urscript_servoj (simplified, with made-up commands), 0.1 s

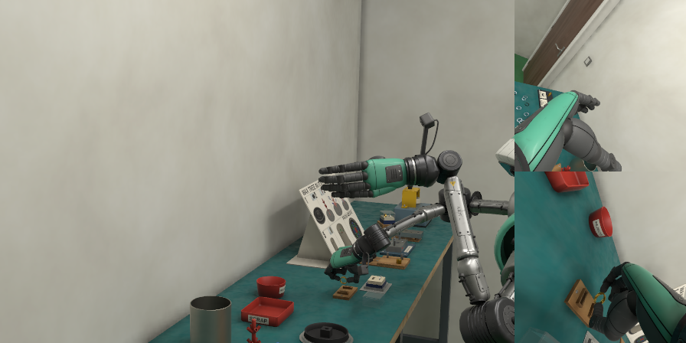R joints 96 16 -99 84 39 -88 56, 611 -62 48, 10 -53 -84, 99 13 4, 9, tips 17 29 106, 18 64 108, 7 43 69, -10 41 61, -21 41 55. L joints 25 68 39 133 39 -90 121, 440 447 468, 98 -15 -13, -15 -99 2, 96, tips 15 12 123, 21 -106 124, 4 -106 125, -13 -107 122, -28 -104 102. Torso joints 222. Base. Camera -75 1787 696, 46 -87 -16, -88 -47 1
right: servoj([1.6835, 0.2825, -1.7284, 1.4713, 0.6851, -1.5330, 0.9785])
right: rq_move(231)
right: set_thumb([0.017, 0.029, 0.106])
right: set_index([0.018, 0.064, 0.108])
right: set_middle([0.007, 0.043, 0.069])
right: set_ring([-0.010, 0.041, 0.061])
right: set_little([-0.021, 0.041, 0.055])
left: servoj([0.4449, 1.1812, 0.6779, 2.3195, 0.6766, -1.5757, 2.1039])
left: rq_move(0)
left: set_thumb([0.015, 0.012, 0.123])
left: set_index([0.021, -0.106, 0.124])
left: set_middle([0.004, -0.106, 0.125])
left: set_ring([-0.013, -0.107, 0.122])
left: set_little([-0.028, -0.104, 0.102])
set_torso([0.222])
set_base([0.000, 0.000, 0.0000])

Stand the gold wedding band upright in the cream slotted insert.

right: servoj([1.7067, 0.3973, -1.7294, 1.5975, 0.6951, -1.4342, 0.8935])
right: rq_move(237)
right: set_thumb([0.017, 0.031, 0.105])
right: set_index([0.018, 0.061, 0.106])
right: set_little([-0.021, 0.040, 0.055])
left: servoj([0.4478, 1.1864, 0.6761, 2.3187, 0.6792, -1.5767, 2.1071])
set_torso([0.221])
set_base([0.000, 0.000, -0.0005])
